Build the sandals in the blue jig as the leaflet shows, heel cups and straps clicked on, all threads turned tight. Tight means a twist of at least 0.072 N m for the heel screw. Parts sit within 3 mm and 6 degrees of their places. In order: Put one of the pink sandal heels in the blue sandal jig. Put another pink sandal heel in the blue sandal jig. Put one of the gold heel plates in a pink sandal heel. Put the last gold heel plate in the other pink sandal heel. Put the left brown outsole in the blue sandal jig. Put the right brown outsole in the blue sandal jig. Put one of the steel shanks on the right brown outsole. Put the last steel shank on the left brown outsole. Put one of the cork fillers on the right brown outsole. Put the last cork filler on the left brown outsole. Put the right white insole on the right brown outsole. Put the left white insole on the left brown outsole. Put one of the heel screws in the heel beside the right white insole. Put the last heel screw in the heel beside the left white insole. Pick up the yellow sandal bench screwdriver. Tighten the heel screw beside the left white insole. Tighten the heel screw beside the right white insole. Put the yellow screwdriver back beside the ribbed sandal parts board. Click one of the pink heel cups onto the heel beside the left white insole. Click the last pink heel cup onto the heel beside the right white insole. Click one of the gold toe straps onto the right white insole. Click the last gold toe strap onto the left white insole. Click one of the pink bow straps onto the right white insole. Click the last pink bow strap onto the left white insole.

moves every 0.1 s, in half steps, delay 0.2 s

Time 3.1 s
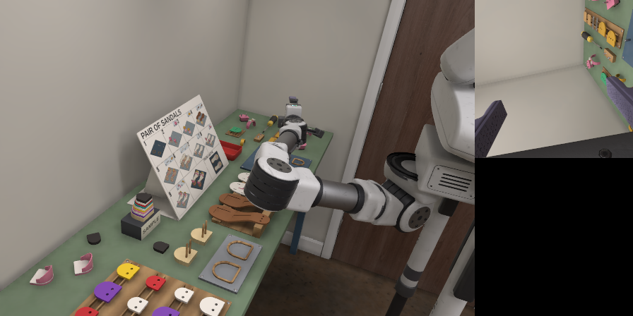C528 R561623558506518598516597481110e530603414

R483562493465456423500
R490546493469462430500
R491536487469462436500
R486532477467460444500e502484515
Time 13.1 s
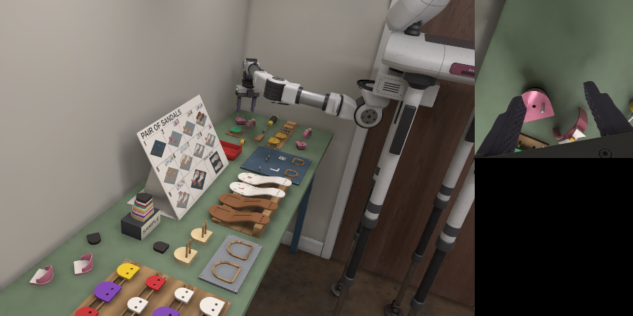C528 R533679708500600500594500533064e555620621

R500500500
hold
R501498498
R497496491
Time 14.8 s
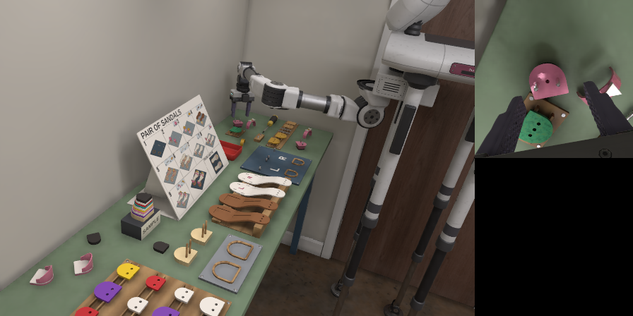C528 R526679690500600500592500539064e552620604

R493528496e499506504
R495536496498502499500e499510502
R496534499
R500530500
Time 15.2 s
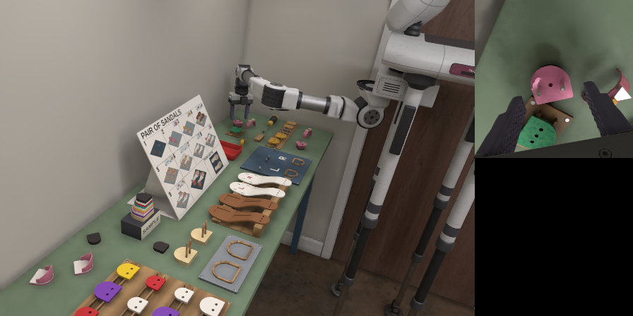C528 R525683689501600500592500538064e552621604

R501526498
R500516500
hold
hold
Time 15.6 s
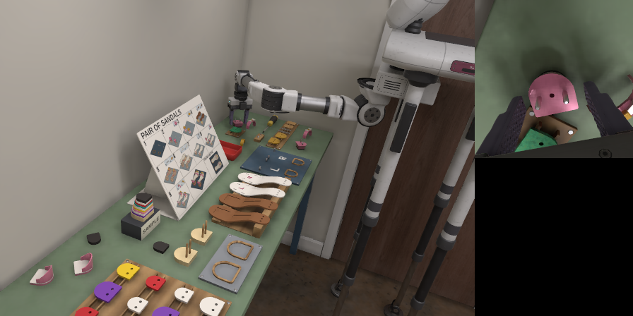C528 R524689689501600499593500538064e552624605

hold
R500500500502500501478
hold
R500500500500500500500
hold
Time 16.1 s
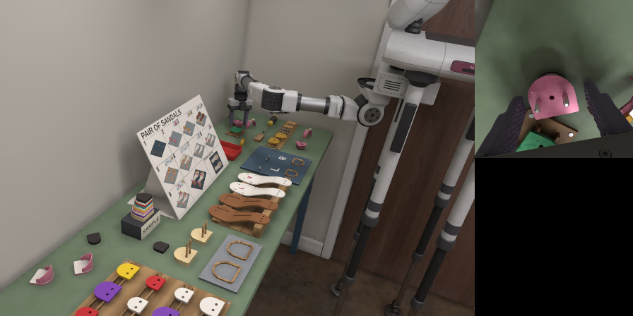C528 R524689689500600500593500538064e552625604

hold
hold
R500494500
R500486500500500500496
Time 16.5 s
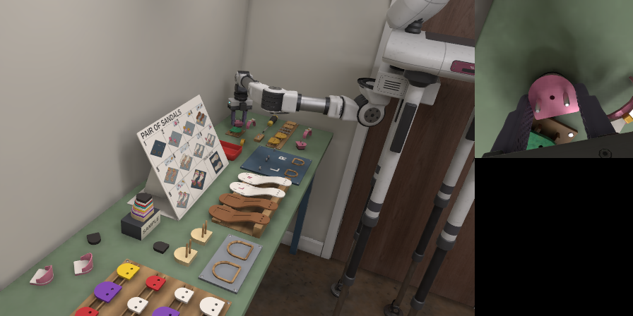C528 R524689689500600500593500538045e552625604

R500472500
R498454499
R498440499
R500436500e501462502
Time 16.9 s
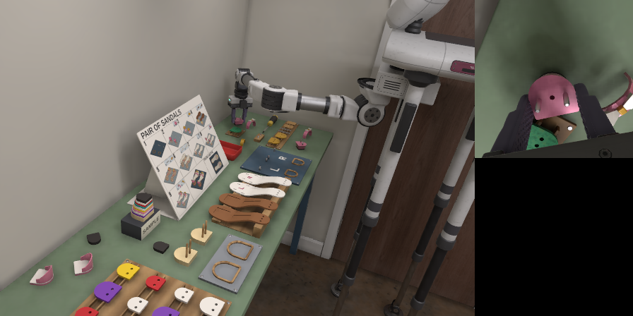C528 R524685689500600500593500538045e552623604

R500448500
R500464500
R499480502502500501500
hold
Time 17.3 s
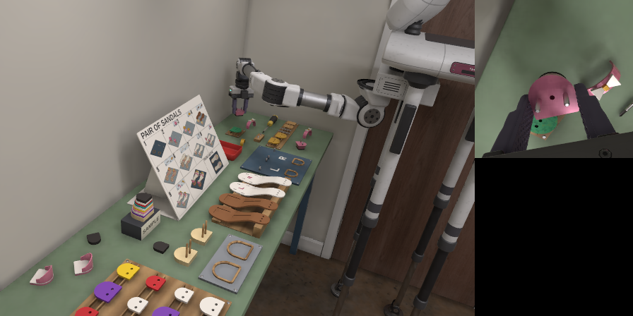C528 R524673689500600500593500538045e552617604

hold
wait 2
B499500500
B491500500
B477501501
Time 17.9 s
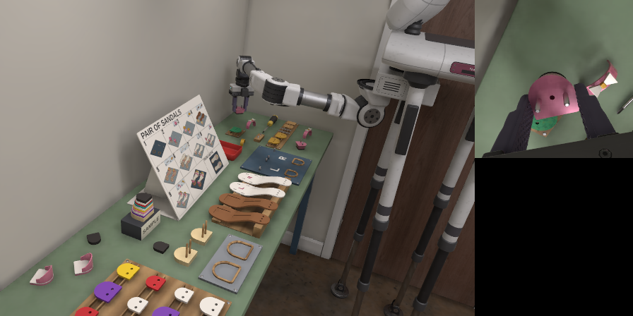C528 R524672689500600501593500537045e552616604

B461501502
B449501503
B444501503
B444501503
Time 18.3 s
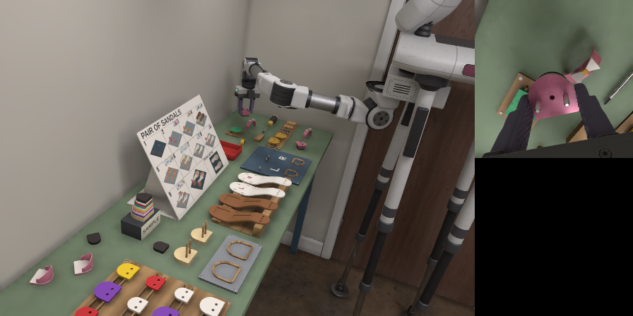C528 R534672684500600500593500538045e560616600

B450501502
B462501502
B477500501
hold
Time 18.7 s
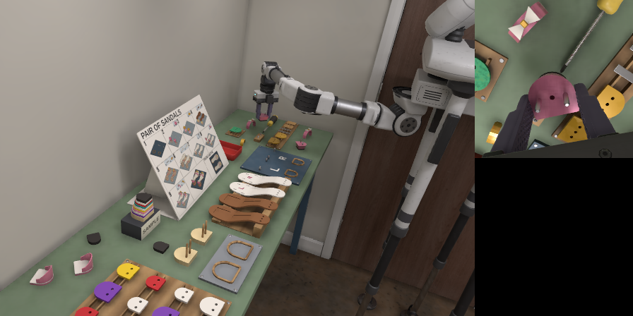C528 R554671673500600501592500539045e581616589

hold
hold
hold
hold
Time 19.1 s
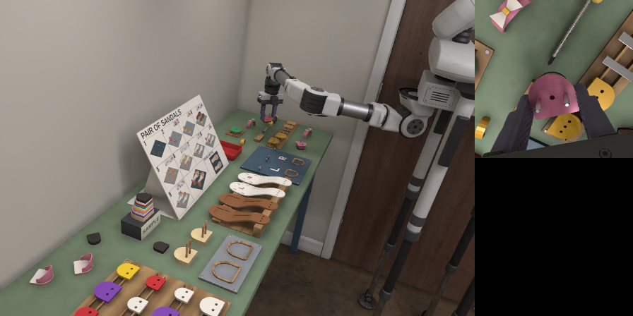C528 R557672672500600500592500539045e586616587

hold
hold
R501494498500506500500
R504488493500516500500
R513488470500536500500
